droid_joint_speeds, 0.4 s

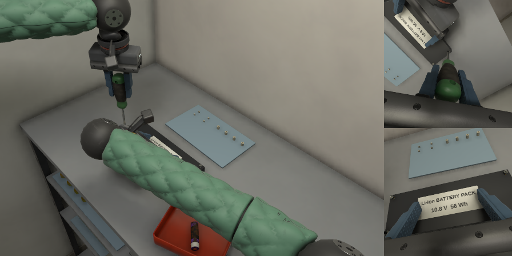R joints 48 24 -72 97 3 -100 96, 826 -83 56, 61 -45 -65, -59 -80 0, 100. L joints 80 24 -88 83 80 -87 -120, 871 22 194, 1 0 -100, -2 100 0, 32. Torso joints 843. Base. Camera 208 -237 698, 74 8 -67, 14 -99 4

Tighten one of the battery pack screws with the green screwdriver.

[0.00, 0.00, 0.00, 0.00, 0.00, 0.00, 0.00, 0.09, 0.00, 0.00, 0.01, 0.00, 0.01, -0.01, -0.07, 1.00, 0.001, 0.000, 0.000, 0.000]
